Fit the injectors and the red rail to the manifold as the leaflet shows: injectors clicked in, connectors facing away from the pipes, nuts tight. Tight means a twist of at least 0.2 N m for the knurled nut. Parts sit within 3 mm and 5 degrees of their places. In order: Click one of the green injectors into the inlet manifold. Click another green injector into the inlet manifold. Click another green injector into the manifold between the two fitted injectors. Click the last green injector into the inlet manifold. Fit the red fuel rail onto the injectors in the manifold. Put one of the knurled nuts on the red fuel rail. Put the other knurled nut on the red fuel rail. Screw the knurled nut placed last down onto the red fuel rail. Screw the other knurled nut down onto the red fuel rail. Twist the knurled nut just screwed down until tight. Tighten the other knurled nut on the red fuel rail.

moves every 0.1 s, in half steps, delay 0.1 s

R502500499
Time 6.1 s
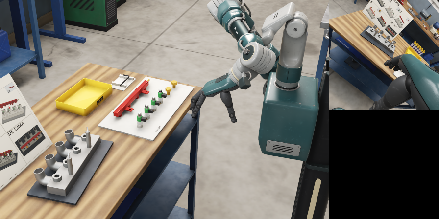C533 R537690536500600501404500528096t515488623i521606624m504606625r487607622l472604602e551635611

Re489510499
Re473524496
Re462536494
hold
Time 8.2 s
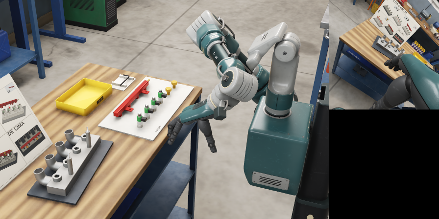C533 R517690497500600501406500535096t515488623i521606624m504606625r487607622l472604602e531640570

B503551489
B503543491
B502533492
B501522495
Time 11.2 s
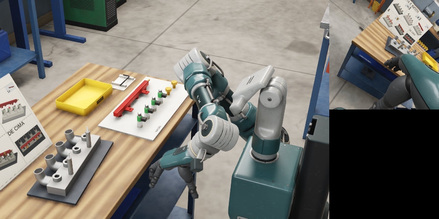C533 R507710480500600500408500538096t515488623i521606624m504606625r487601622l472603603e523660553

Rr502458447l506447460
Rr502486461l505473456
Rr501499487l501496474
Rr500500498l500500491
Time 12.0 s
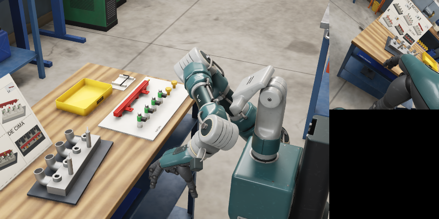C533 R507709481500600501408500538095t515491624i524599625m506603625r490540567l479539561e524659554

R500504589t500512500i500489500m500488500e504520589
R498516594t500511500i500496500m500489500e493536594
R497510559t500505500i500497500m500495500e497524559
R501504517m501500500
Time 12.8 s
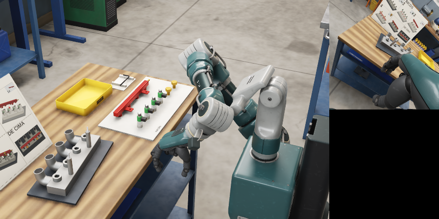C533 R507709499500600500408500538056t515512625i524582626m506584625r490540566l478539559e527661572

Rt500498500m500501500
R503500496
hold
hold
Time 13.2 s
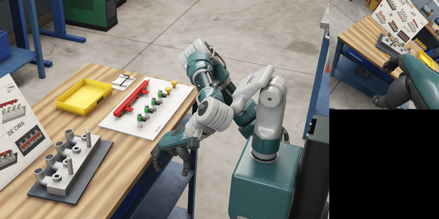C533 R507709499500600500408500538058t515510625i524583626m506584625r490541566l479539559e527661572

hold
R487500515e513496518
R472502535e529492537
R453504560e544492557
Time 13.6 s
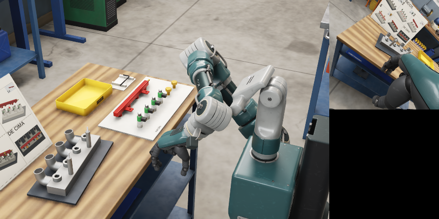C533 R505709501500600501408500538059t515510625i524583626m506584625r490541566l479539559e528661573

R443506575e537510569
R438508593e525532581
R440510603
R449512608
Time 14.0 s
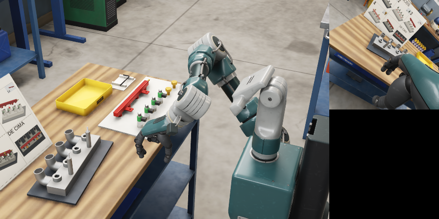C533 R491711521501600500408501538059t515510625i524583626m506584625r490541566l479539559e536665591

R459514610
R469514614501502502500
R477516617
R489516618e567550572
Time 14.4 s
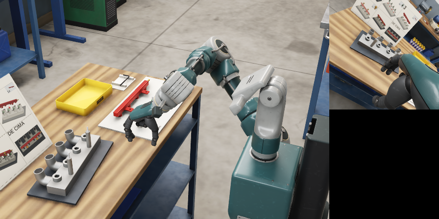C533 R484714544501600500408501539059t515510625i524583626m506584625r490541566l479539559e545677608

R498516618
R507516618
R513518618503502501500
R518520618
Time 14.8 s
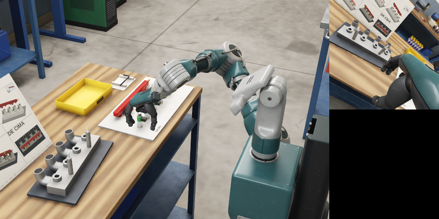C533 R484717566501600500408501539059t515510625i524583626m506584625r490541566l479539559e556685619

R519520617
R520520619
R519518617
R519518617500502500500
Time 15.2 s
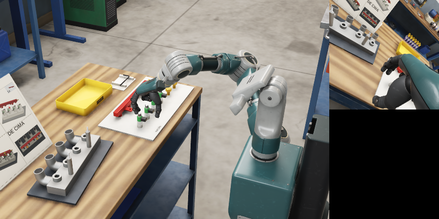C533 R488721591500600500408500539059t515510625i524583626m506584625r490541566l479539559e573697627

R519518617
R519518617
R519518617
R519518617e547524500
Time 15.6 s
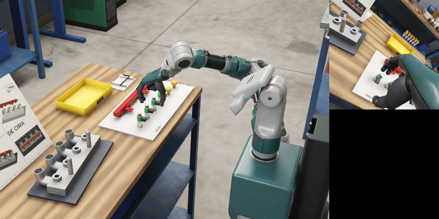C533 R492726619500600499408501540059t515510625i524583626m506584625r490541566l479539559e589707630

R519518617503502501500e541516498
R521518616
R521518616
R521524616
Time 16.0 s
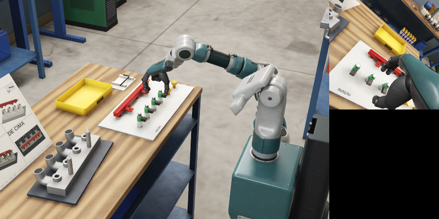C533 R495730644500600500408500540059t515510625i524583626m506584625r490541566l479539559e595710630

R522528613
R523534600
R524534584
R520530561
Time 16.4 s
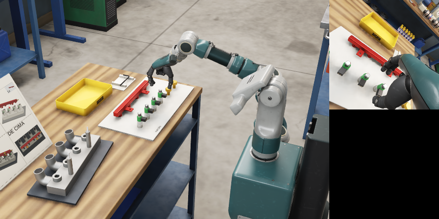C533 R499737665500600500408500540059t515510625i524583626m506584625r490541566l479539559e596713630

R514522540501502502500
R507512519
hold
hold
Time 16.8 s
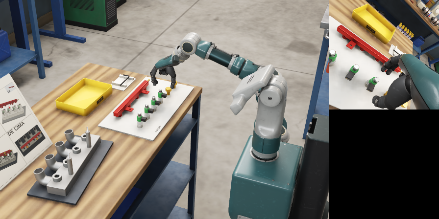C533 R501740671500600500409500541059t515510625i524583626m506584625r490541566l479539559e596714630

hold
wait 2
R502496495
hold
hold
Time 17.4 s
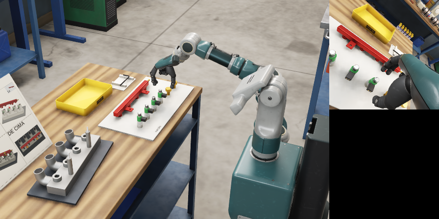C533 R501740671500600500409500541059t515510625i524583626m506584625r490541566l479539559e596714630

hold
R497512495500498500500t500505500i500495500m500495500
R494528492
R497540493501498497500i500495500m500495500
R498540496t500504500i500495500m500495500
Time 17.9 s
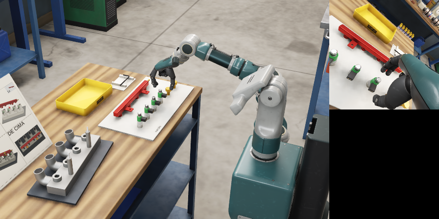C533 R500742670500600500408500540052t515513625i524580626m506581625r490541566l479539559e596714630

R501536497t500504500i500495500m500495500
R501528497t500504500i500494500m500495500
R501516497t500504500i500494500m500495500
R500504496t500504500i500494500m500495500
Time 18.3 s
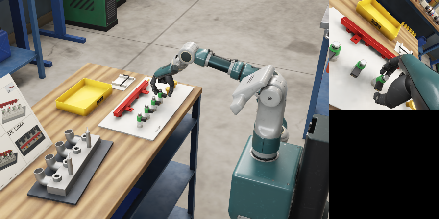C533 R500751670501600500408501540040t515518625i524573626m506574625r490541566l479539559e597716630

Rt500505500i500494500m500495500
Rt500505500i500494500m500495500
Rt500500499i500499500m500498500
Rt501516496i499492497m500493497r500500499l500500499
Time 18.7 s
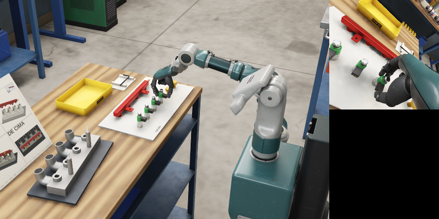C533 R500751670501600500408501540033t515521625i524568626m506570626r490541566l479539559e597716630

Rt503532490i498484495m500486494r500500497l500500497
Rt504542483i497478492m499481491
Rr500500497
Rt504541483i496478492m500480491r500500497l501501498
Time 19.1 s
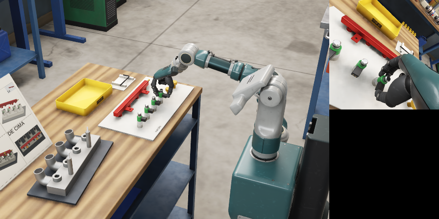C533 R500751670501600500408501540028t515524624i525566625m505569625r490541563l479539557e597716630

R501494497t504539484m501478491l501501498
R501476497r500500497l500501498e497490499
R501454497e493482499
R500426496m500478490r500500497l500500498e489484501
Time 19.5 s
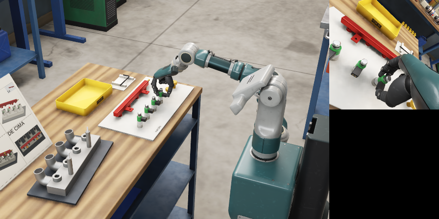C533 R500749670501600500408501540028t515525624i525565625m505569626r490541561l479540555e597715630

R497410493e480484500
R484408475r500501498l500501498e468472502
R466416452500498500500
R445440426500496500500
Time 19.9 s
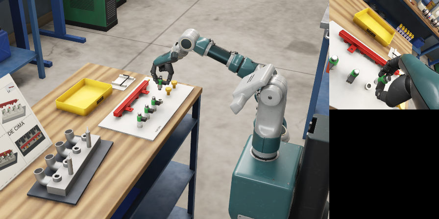C533 R499733668500600500408500540027t515525624i525565625m505569626r491541558l479541552e593711630

R434470412500496500500t506539484r499501499l500501499
R428486403500496500500
R428488403500496500500
R428488403500496500500r500501499
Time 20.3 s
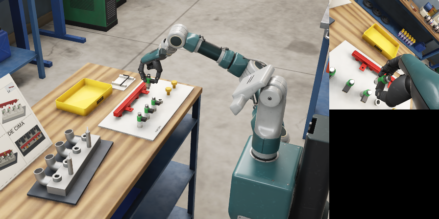C533 R484725649500600500407500537027t515525624i525565625m505569626r490542557l478542551e582706630

R430488402500496500500e446478492
R430488402498496501500e439472489
R430486402499496503500
R428488403501496502500
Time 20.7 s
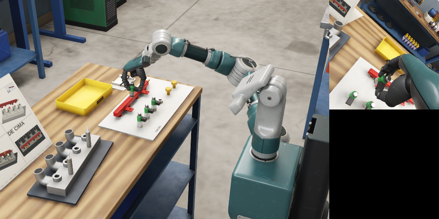C533 R472723632501600500406501535027t516525624i525565625m505569626r490543556l478542551e572702628

R429488405500494500500
R429488405
R430488402500496500500e424472465
R430488402501496502500
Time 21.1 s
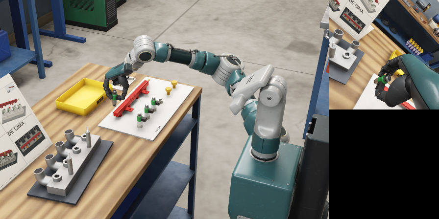C533 R457721613501600500405501532027t516525624i525565625m505569626r490543556l478542551e557698624

R430486402501496502500
R431488404501496502500
R431492404500496500500
R432508406500496500500e426490442
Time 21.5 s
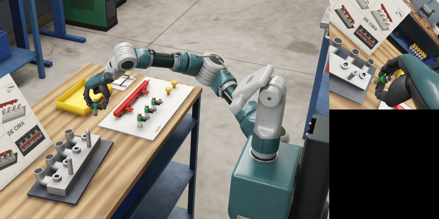C533 R442719593500600500404500529027t516525624i525565625m505569626r490543556l478542551e541693614

R437528413501496502500e436502448
R454554435e454520468
R472574460e473534489
R488570484e487530500
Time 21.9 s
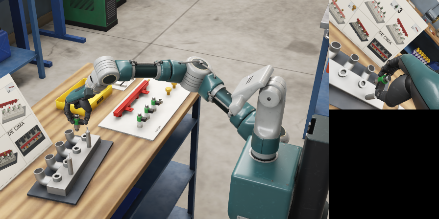C533 R429726575500600501404500527027t516525624i525565625m505569626r490543556l478542551e527695604

R497548493e495522504
R503524496e497512504
R503508496500498500500m500477489
hold
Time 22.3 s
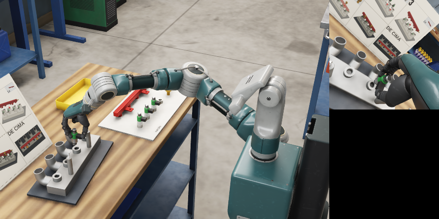C533 R428735574500600500404500527027t516525624i525565625m505569626r490543556l478542551e526697604

R501498497500500500500
R501498497
hold
R502506495502494495500
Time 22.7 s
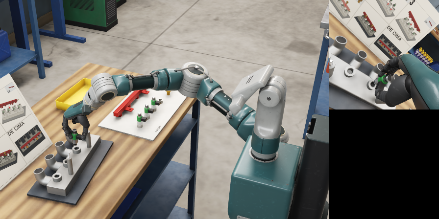C533 R428736574500600500404500526027t516525624i525565625m505569625r490543556l478542551e526697605

R503514492504488489500
R501520493505490491500
R501522497
R502524499t503539484
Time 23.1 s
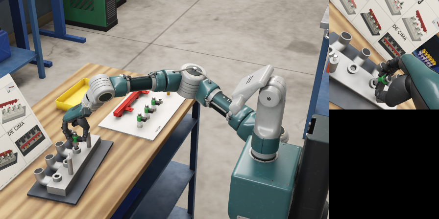C533 R428738573505600502402505521027t516525624i525565625m505569625r490543556l478542551e525698603

R502526499
R501526497
R501524497
R501526497
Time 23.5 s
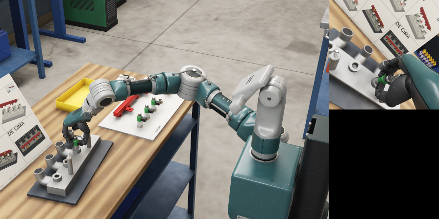C533 R428742574504600503402504521027t515524624i525565625m504569625r490543556l478542551e525700604

hold
Rt504540483i496480493m501480492
hold
R501520497
R501512497
R501504497
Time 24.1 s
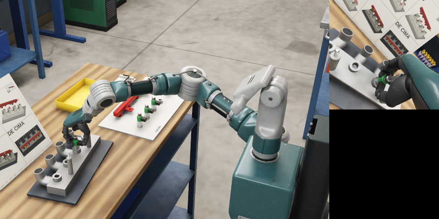C533 R428742574504600503402503521027t515524624i524565625m504568625r490543556l478542551e524701604

R501498497
R501492497
R501490497
hold
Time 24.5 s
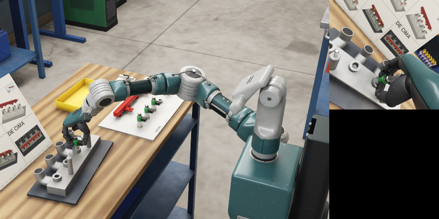C533 R428742574505600503402505521027t515524624i524565625m504569625r490543556l478542551e524701604

hold
R503494496t502522494i498490497m501489496
R501496497t500499500i500499500m500499500
Ri500501500m500501500
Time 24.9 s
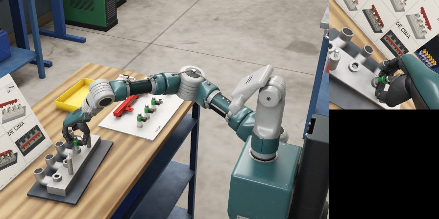C533 R428742574505600503402504521028t515524624i524566625m504569626r490543556l478542551e525701604

R503498496t500499500i500501500m500502500
Rt500499500i500502500m500502500
R502496499t500498500i500502500m500502500
R501480497t500493499i499509499m501508499r500500503l501498502e499486494
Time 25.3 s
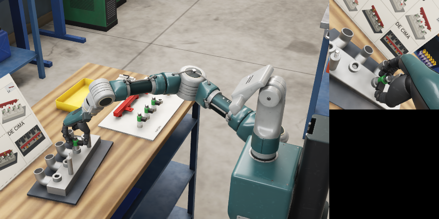C533 R428741574505600503402504521034t515521624i525569626m504572626r490543556l478542551e525700604

R501462497t500490500i500516499m501513499r500499504l500499503
R503444496t500490500i499515500m502512500r500498507l501498506
R508442503i499508500m501505500l500499503
R529462528500502500500r500501503
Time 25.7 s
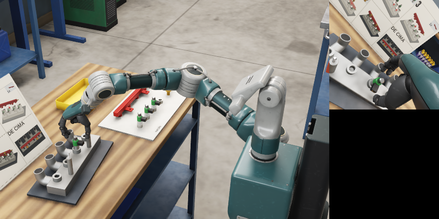C533 R428733574505600503402504521058t515511624i524584625m506585626r490541562l479540555e525697603

R553486557501506502500r500500502l500500502
R571502577499508503500r500500502e572506564
R577506579498508501500e577508561
R576508577498508501500r500499501l500500502e579514556
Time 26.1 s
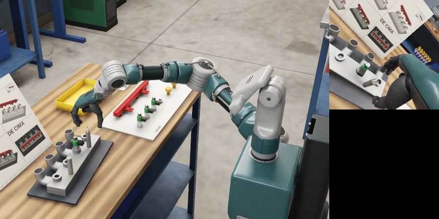C533 R439730586504600502403503525060t515509624i523584625m506584625r490541565l478540558e534696611

R574510578500508500500t500501500r500499501e581518550
R574508578501506502500e581522546
R575508580500506500500l501499501e585518540
R575508580498508501500
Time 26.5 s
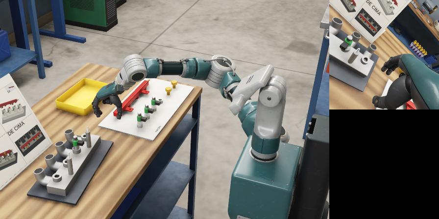C533 R454732603502600502404502530059t515510624i523584625m506584625r490540566l478540559e551699622

R574508578498508501500
R574508578501508502500
R575508580501508502500
R575506580500508500500
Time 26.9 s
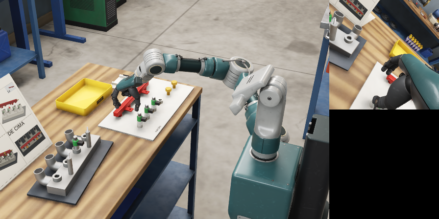C533 R471734622501600501407501536059t515510624i523584625m506584625r490540566l479539560e573705629

R574506578498506501500
R568508570498506501500
R559512561501506502500e560512501
R538520538e544510499
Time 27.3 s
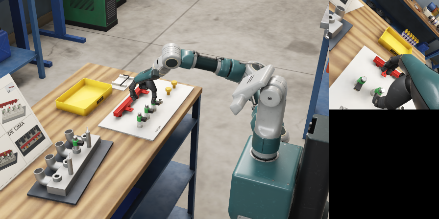C533 R484736636500600500408500540059t515510624i523584625m506584625r490540566l479539560e585709630

R519524517500502500500
R506518504
hold
hold
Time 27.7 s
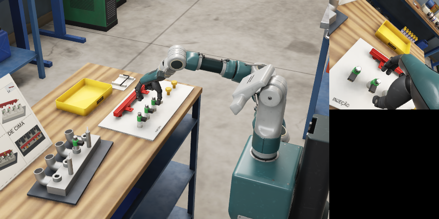C533 R487740640500600500409500541059t515510624i523584625m506584625r490540566l479539560e591711630

R502514499502500499500t500503500i500497500m500497500
R502528499t500505500i500495500m500495500
R500538500t500505500i500495500m500495500
R502538499t500505500i500495500m500495500
R501536497t500504500i500495500m500495500
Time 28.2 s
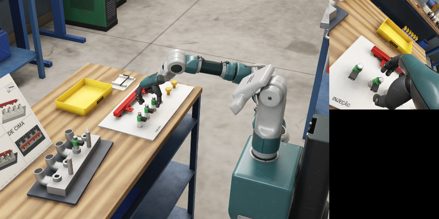C533 R487746640500600500409500541050t515514624i523579625m506579625r490540566l479539560e591712630

R501528497t500504500i500495500m501495500
R501514497501498502500t500504500i500496500m501495500
R501504497t500504500i500496500m500495500
Rt500504500i500496500m500495500
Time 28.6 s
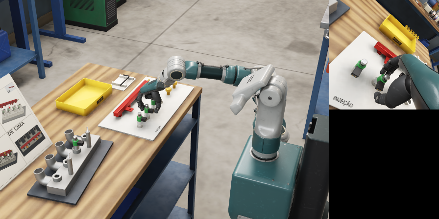C533 R487751640500600500408500540040t515519624i523574625m507574625r490540566l479539560e592713630

Rt500504500i500496500m500495500
Rt500504500i500496500m500495500
Rt500501500i501500500m500499500
Rt501516496i500494498m499493497r500500499l500500498
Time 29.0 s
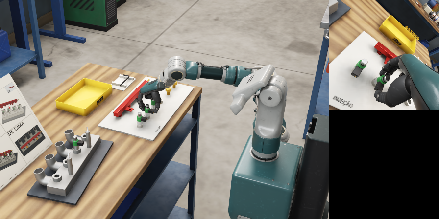C533 R487751640500600500408500540033t515521625i523570625m506569626r490540566l479539560e592714630

Rt503531490i498486496m499486494r500500497l500500497
Rt504541483i497480494m499480491l501500497
Rt504538484r500500497l501501497
R501494497t504539484i498479494m500478491r500500497
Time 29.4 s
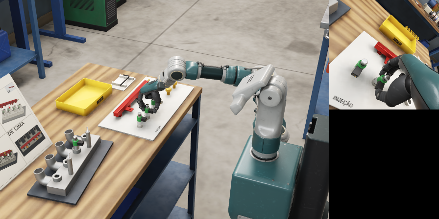C533 R487751640500600500408500540029t516525624i523569625m505569625r490540563l479539557e592714630

R501476497i498479493r500500497l500500498
R500454496m500478490r500500497l500500498
R499428494
R494414487r500501497l500501498
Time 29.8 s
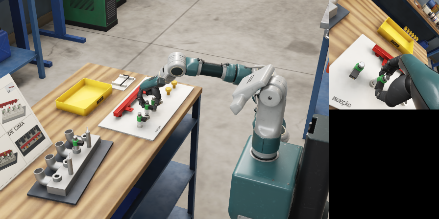C533 R487743640500600500408500540029t516525624i525569625m506568626r490540559l479540554e591712630

R476422458e460470499
R455444428500498500500e448468498
R441464406500496500500r499501499l500501498e436466495
R436478402500496500500
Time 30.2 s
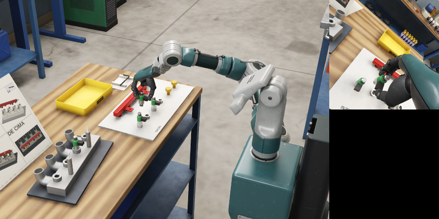C533 R479731628500600500408499539029t515525624i525569625m506568626r490541557l479541552e581705630

R435484400500496500500
R435486400500494500500r500501499
R435484400
R435484400500496500500e417472473
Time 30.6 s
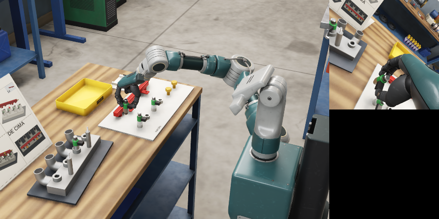C533 R468728610500600501407500536029t515525624i525569625m506568626r490542556l478541551e569702628

R435484400500496500500e418466466
R435484400501496502500
R435484400501496502500
R435484400500496500500
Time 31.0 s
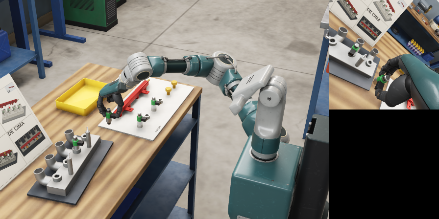C533 R454725590500600501406500534029t515525624i525569625m506568626r490542556l478541551e552695621

R435484400500496500500e418478443
R435484400501494502500e422478437
R435484400e426480431
R435484400499496503500e428486426
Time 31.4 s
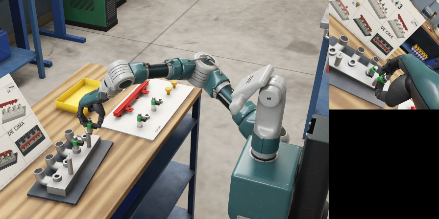C533 R439722567500600501405500530029t515525624i525569625m506568626r490542556l478541551e531689605

R437484399498496501500e429488419
R438488401500496500500e433492414
R439504403501496502500e438502414
R442526410501494502500e445514420
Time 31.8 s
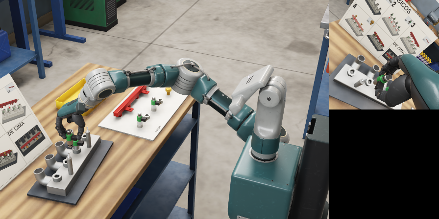C533 R427720550500600501404500528029t515525624i525569625m506568626r490542556l478541551e520687592

R457554432
R474572459
R490568483
R497550493
